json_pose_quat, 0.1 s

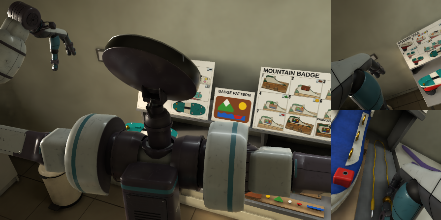R 365 -880 0, 0 0 -100, 84 -54 0, 5, tips 24 39 133, 27 74 135, 9 55 93. L 454 521 681, 0 0 -100, -100 0 0, 119, tips 21 14 152, 30 -130 154, 6 -130 154. Base. Camera -634 -244 1216, 79 26 -56, 24 -97 -10
{"right": {"position": [0.365, -0.880, 0.000], "rotation": [0.000, -0.878, -0.478, 0.000], "gripper": 0.005, "thumb": [0.024, 0.039, 0.133], "index": [0.027, 0.074, 0.135], "middle": [0.009, 0.055, 0.093]}, "left": {"position": [0.454, 0.521, 0.681], "rotation": [0.001, 0.707, -0.707, 0.000], "gripper": 0.119, "thumb": [0.021, 0.014, 0.152], "index": [0.030, -0.130, 0.154], "middle": [0.006, -0.130, 0.154]}, "base": [0.000, 0.000, 0.000]}

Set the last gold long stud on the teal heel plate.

{"right": {"position": [0.365, -0.881, -0.001], "gripper": 0.003, "thumb": [0.024, 0.039, 0.132], "index": [0.027, 0.073, 0.134]}, "left": {"position": [0.454, 0.521, 0.682]}, "base": [0.000, 0.000, 0.001]}
